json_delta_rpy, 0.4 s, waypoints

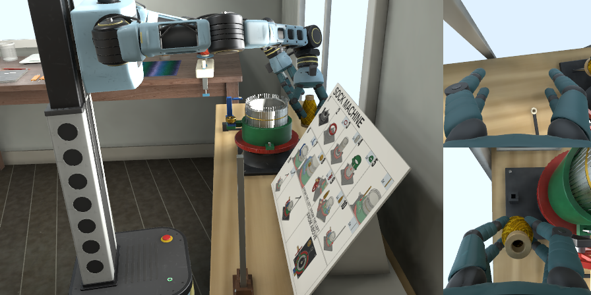R 594 -217 864, -7 -42 -90, -99 16 0, 21, tips 19 -19 130, 19 18 130, -19 22 131, -19 -21 130. L 618 -19 875, 45 -23 -86, -31 -95 9, 100, tips 19 58 131, 19 -58 131, -19 -58 131, -19 58 131. Base. Camera 170 -1356 1321, 13 90 -42, 99 -16 -4

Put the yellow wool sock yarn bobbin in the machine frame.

{"right": {"position": {"x": -0.2, "y": 0.1, "z": 0.3}, "grip": 0.05, "thumb": {"thumb_x": -0.8, "thumb_y": 14.4, "thumb_z": -5.5}, "index": {"index_x": 2.0, "index_y": -22.2, "index_z": -9.7}, "middle": {"middle_x": 2.0, "middle_y": -30.0, "middle_z": -14.0}, "ring": {"ring_x": 2.0, "ring_y": 28.0, "ring_z": -13.0}}, "left": {"position": {"x": 3.5, "y": 1.3, "z": -0.6}, "rotation": {"roll": 4.5, "pitch": -2.8, "yaw": -4.9}, "grip": 0.89, "thumb": {"thumb_x": 0.1, "thumb_y": 0.0, "thumb_z": 0.0}, "index": {"index_x": 0.0, "index_y": 0.1, "index_z": 0.0}, "middle": {"middle_x": 0.0, "middle_y": 0.0, "middle_z": -0.1}, "ring": {"ring_x": 0.0, "ring_y": 0.1, "ring_z": -0.1}}}
